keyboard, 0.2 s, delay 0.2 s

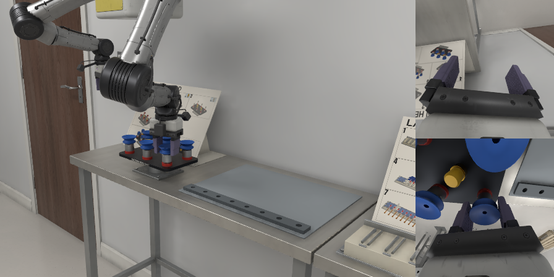R -129 382 1267, 0 100 0, 90 0 -43, 49. L -437 258 1744, 0 100 0, -50 0 86, 94. Base. Camera 489, 0 26 97, 100 -1 0

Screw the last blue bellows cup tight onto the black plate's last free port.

R> d1 s1 e25 x10
